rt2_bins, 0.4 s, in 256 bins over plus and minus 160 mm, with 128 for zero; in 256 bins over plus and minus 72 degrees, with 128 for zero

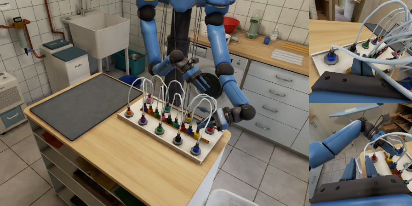R 541 198 200, 42 76 -50, 88 -48 1, 30. L 721 192 104, 18 -91 -38, -93 -28 22, 7. Base. Camera 1554 90 820, -79 -12 -60, -18 98 5

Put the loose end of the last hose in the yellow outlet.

0 128 128 128 128 128 128 175 128 127 127 137 123 124 255 128 128 128
